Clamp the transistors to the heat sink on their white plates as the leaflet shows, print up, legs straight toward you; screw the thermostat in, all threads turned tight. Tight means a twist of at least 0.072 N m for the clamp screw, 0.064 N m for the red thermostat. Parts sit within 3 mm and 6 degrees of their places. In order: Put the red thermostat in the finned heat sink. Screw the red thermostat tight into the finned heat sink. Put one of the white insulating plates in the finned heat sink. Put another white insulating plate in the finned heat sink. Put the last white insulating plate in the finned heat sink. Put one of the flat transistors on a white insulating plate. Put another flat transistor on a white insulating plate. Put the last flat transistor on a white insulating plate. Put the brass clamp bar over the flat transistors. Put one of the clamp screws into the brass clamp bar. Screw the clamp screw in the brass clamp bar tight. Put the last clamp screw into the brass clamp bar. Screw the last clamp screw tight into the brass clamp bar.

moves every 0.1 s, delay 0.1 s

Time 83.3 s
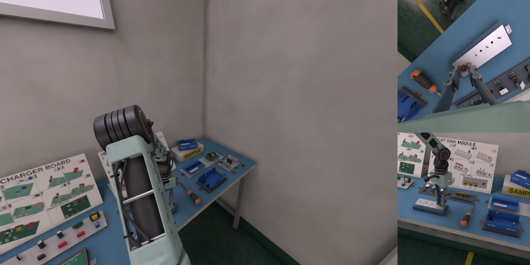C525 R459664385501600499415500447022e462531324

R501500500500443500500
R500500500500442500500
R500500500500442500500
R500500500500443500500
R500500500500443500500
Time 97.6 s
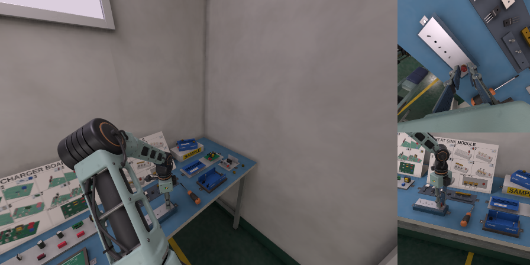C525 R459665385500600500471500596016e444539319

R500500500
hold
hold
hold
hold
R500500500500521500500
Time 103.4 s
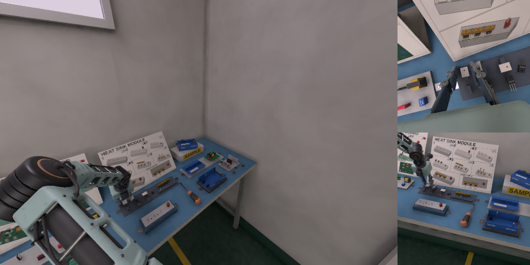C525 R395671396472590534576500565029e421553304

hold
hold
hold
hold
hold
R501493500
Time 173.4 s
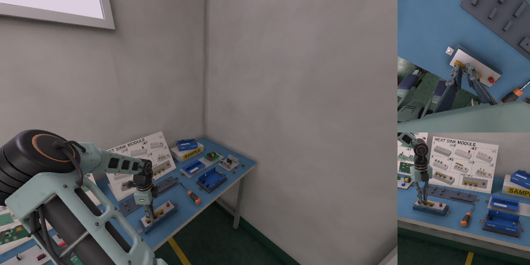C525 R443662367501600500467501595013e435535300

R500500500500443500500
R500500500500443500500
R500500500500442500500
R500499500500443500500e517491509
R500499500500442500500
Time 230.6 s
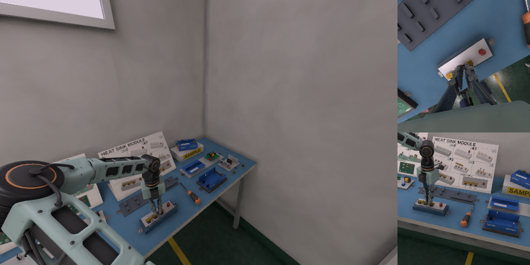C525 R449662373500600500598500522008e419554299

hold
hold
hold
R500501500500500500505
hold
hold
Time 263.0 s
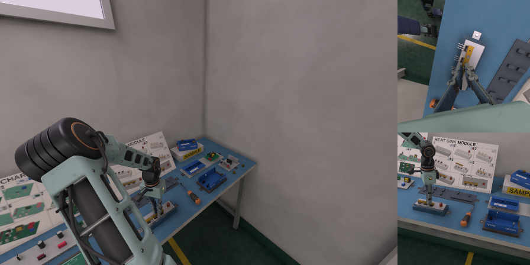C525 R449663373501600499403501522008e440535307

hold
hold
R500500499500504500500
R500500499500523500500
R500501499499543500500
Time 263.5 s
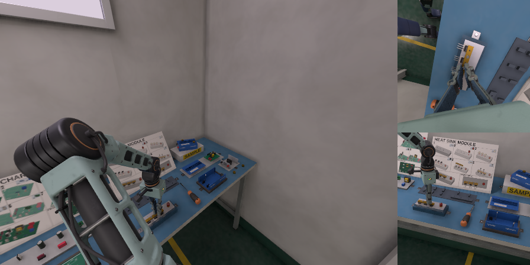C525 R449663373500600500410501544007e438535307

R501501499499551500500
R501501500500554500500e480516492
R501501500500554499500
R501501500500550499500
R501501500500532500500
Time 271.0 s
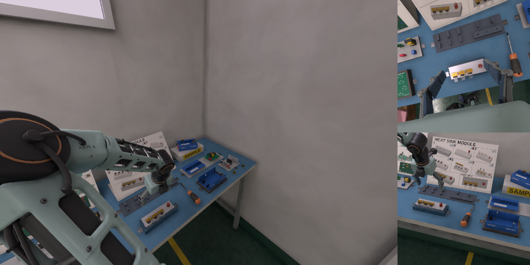C525 R449640375473592530574500567123e441526287

hold
R500500500500500500500
hold
hold
hold
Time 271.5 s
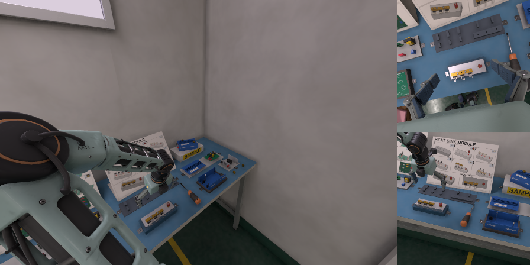C525 R449640375473592530574500567138e441526287

hold
hold
hold
hold
hold
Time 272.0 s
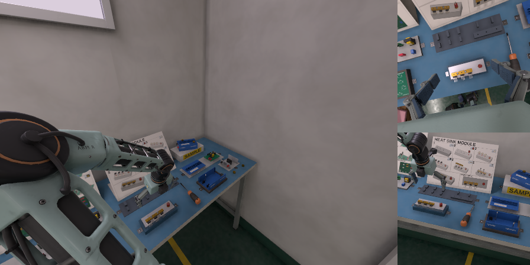C525 R449640375473592530574500567138e441526287

done
